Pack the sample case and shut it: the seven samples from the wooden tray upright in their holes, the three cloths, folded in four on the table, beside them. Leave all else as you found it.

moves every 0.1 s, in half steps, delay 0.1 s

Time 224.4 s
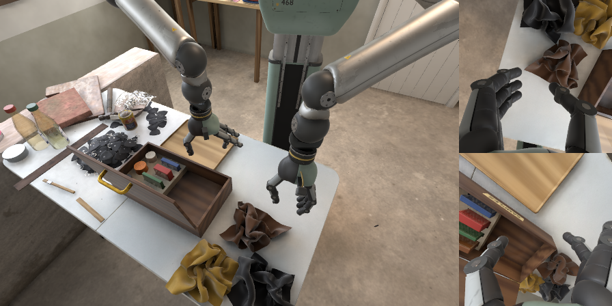C548 R478643386500600505597498524094t500443645i523603629m500555647r477603629e430539430 L534647335492598481403496522046t500532645i523469647m500469647r477469646e604540369

R567502485496468499500 L501536490518488495500
R566502482494468498500 L501536490518488495500
R566504482494468500500 L503536490516488494500
R554504487496474501500 L502528492512492495500
R538502493498482499500 L503518497509494497500
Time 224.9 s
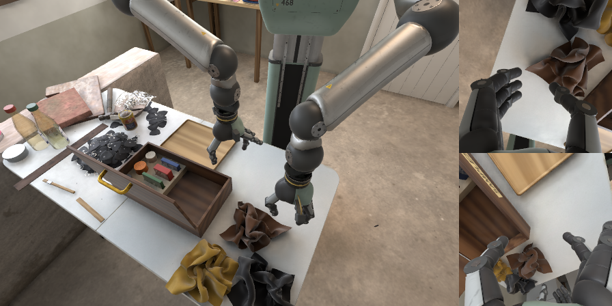C548 R495645381500600501585500552094t500443645i523603629m500555647r477603629e440540419 L534657333498600497401499511046t500533645i523469647m500469647r477469646e592549372

R520498498498490499500 L502508501505496497500
R506498500
L501498502
R501498502
hold
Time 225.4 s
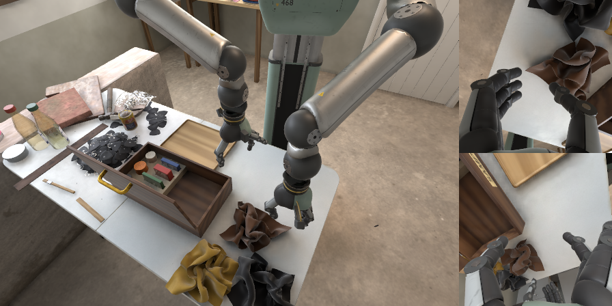C548 R499645380500600500582500558094t500443645i523603629m500555647r477603629e444540416 L534659332500600500400500509046t500533645i523469647m500469647r477469646e587552374

hold
Rt500497501i500496504m500503501r500496504
Rt500491501i500487510m500509501r500487510
Rt500486501i500480514m500515501r500478515
Rt500488500i500476514m500515499r500477513
Ri500482509m500510499r500482509
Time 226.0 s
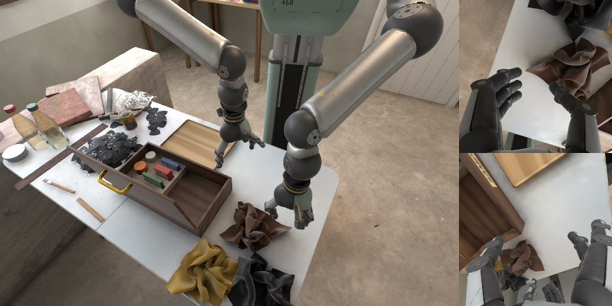C548 R499645380500600500582500557116t500433646i523588640m500567648r477588640e443540416 L534659332500600500400500509046t500533645i523469647m500469647r477469646e587552374

Rt500495499
Rt500495499r500496502
hold
hold
hold
Re502498499 L503496503e498504499
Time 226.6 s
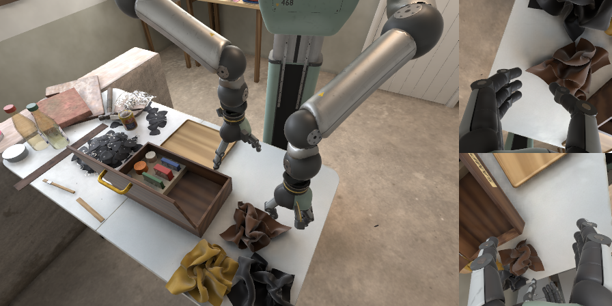C548 R499645380500600500582500557126t500425645i523574646m500574647r477574647e443540416 L534659332500600500400500509046t500533645i523469647m500469647r477469646e587552374

R502496501e502502499 Le501508498
Re499510502 Le502510499
Re499512502 Le502512499
Re499516504 Le502516499
Re499518504 Le503516497
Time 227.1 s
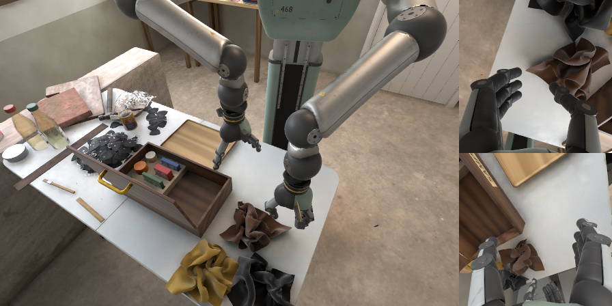C548 R499645380500600500582500557126t500424645i523574646m500574647r477574647e443541416 L534659332500600500400500509046t500533645i523469647m500469647r477469646e589553373

Re499518504 Le502518499
Re499518504 Le502518499
Re499520504 Le502518499
Re499520504 Le502518499
Re499516504 Le502516501
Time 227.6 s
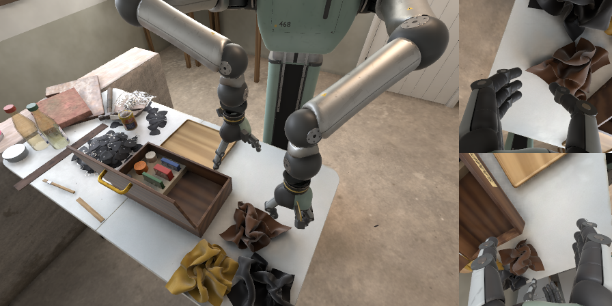C548 R498645380500600500582500557126t500424645i523574646m500574647r477574647e442546418 L534659332500600500400500509046t500533645i523469647m500469647r477469646e591557372

Re501516502 L503498503e500516500
R501500502e501514502 Le498516501
Re502510501 L501498502
L501500502
hold
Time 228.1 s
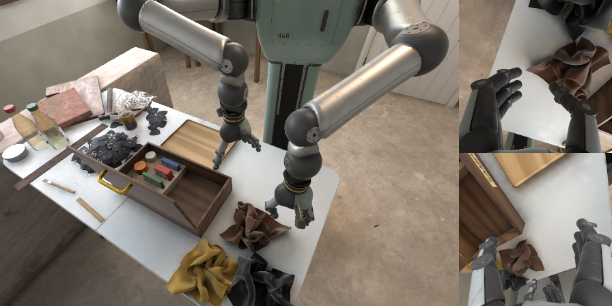C548 R498645380500600500582500557126t500424645i523574646m500574647r477574647e442550419 L534659332500600500400500509046t500533645i523469647m500469647r477469646e593560371

hold
hold
hold
L506508502500500506500
L508516500500500513500
L513524500501498517500
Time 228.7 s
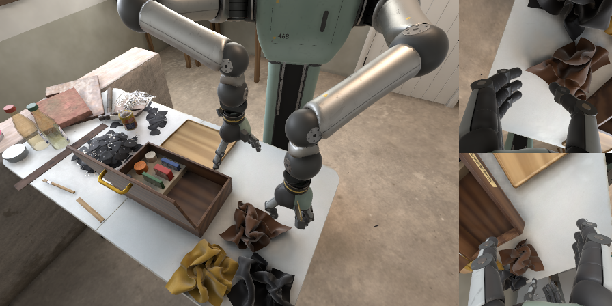C548 R498645380500600500582500557126t500424645i523574646m500574647r477574647e442550419 L534659332498600500400498509046t500533645i523469647m500469647r477469646e594560371

L515530498502498521500
L515534498501498523500
L513534500501498523500
L506534502501498523500
L502534501501498523500
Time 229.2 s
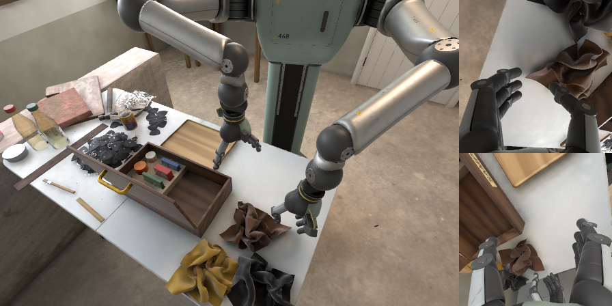C548 R499645380500600500582500557126t500424645i523574646m500574647r477574647e442550419 L537668332480598501402480507046t500533645i523469647m500469647r477469646e610568368

L502528501502498520500
L502520501502498513500
L499508502
L501500502499500502500
hold
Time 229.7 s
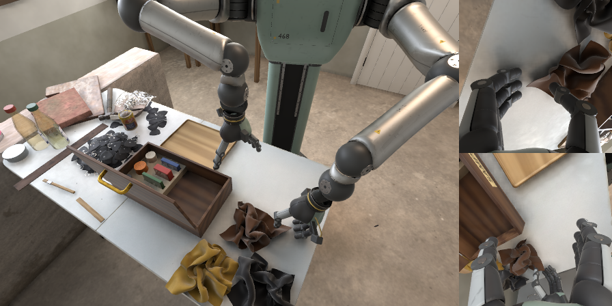C548 R499645380500600500582500557126t500424645i523574646m500574647r477574647e442550419 L537675332466594502406466505046t500533645i523469647m500469647r477469646e619575369

hold
L499498502
hold
L499500502t500496500i500503500m500504500r500503500
L498500501t500495500i500505500m500505500r500505500
L497500503t500495500i500505500m500505500
L497500503t500495500i500505500m500505500r500505500
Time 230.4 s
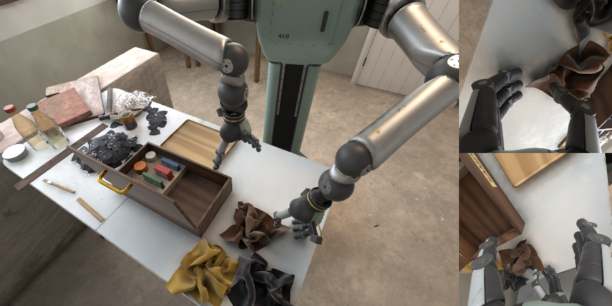C548 R499645380500600500582500557126t500424645i523574646m500574647r477574647e442550419 L536675331466594502406466505041t500530645i523471647m500472647r477471646e618575369

L497502503t500495500i500505500m500505500r500505500
L496502501t500495500i500505500m500505500r500505500
L496500501t500495500i500505500m500505500r500505500
L497500503t500495500i500505500m500505500r500505500
L497500503t500495500i500505500m500505500r500505500
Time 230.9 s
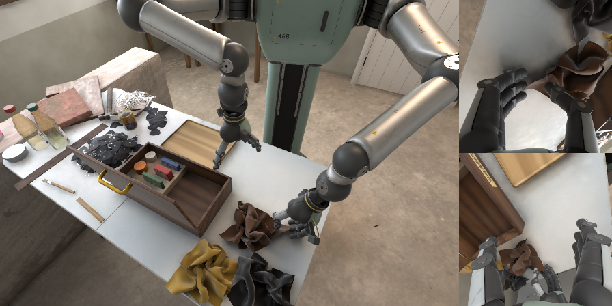C548 R499645380500600500582500557126t500424645i523574646m500574647r477574647e442550419 L535675331466594502406466505027t500524645i523478647m500479647r477478646e617575369

L497500503t500495500i500505500m500505500r500505500
L495500503t500495500i500505500m500505500r500505500
L495502503t500495500i500505500m500505500r500505500
Lt500495500i500505500m500505500r500505500
L498500501t500495500i500505500m500505500r500505500
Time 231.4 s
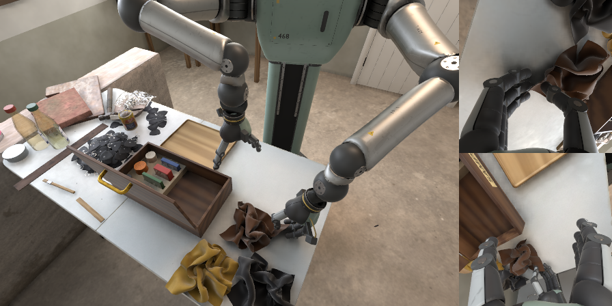C548 R499645380500600500582500557126t500424645i523574646m500574647r477574647e442550419 L534676332466594502406466505013t500517645i523485647m500486647r477485647e616576369

L498500501t500495500i500505500m500505500r500505500
Lt500495500i500505500m500505500r500505500
Lt500495500i500505500m500505500r500505500
Lt500495500i500505500m500505500r500505500
Lt500495500i500505500m500506500r500505500
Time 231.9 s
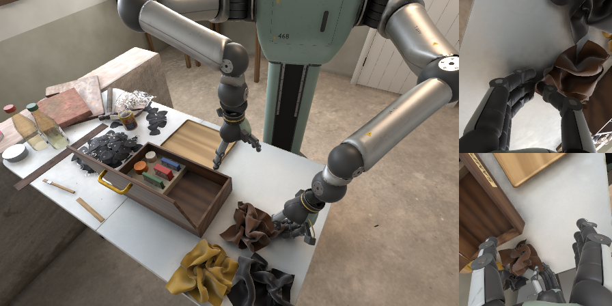C548 R499645380500600500582500557126t500424645i523574646m500574647r477574647e442550419 L533676332466594502406466505000t500511645i523492647m500493647r477492647e615576369

Lt500494500i500505500r500505500
Lt500493499i500505500m500507499r500505500
Lt500489495i500505498m500509496r500505498
Lt500479489i500509495m500515493r500509495
Lt500472483i500512493m500520490r500512493
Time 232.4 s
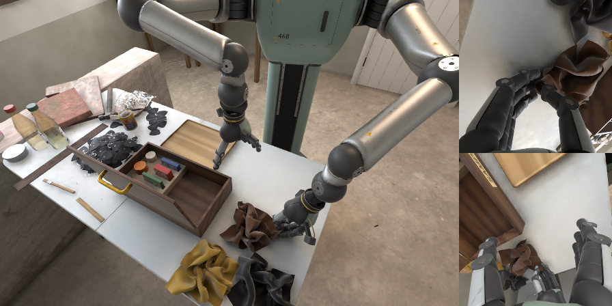C548 R499645380500600500582500557126t500424645i523574646m500574647r477574647e442550419 L533676332466594502406466505000t500509647i523499647m500493649r477499647e615576369

Li500510495m500520491r500510495
Lr500505498
L499498502t500478487i500502500
hold
hold
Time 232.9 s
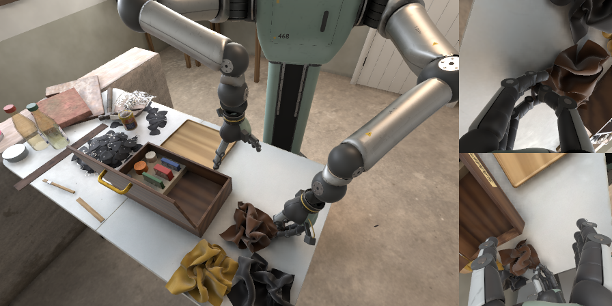C548 R499645380500600500582500557126t500424645i523574646m500574647r477574647e442550419 L533676332466594502406466505000t500503644i523511641m500489649r477510641e615576369

hold
L501492502
L501486502
L501478502
L503474503
L505472504500498500500
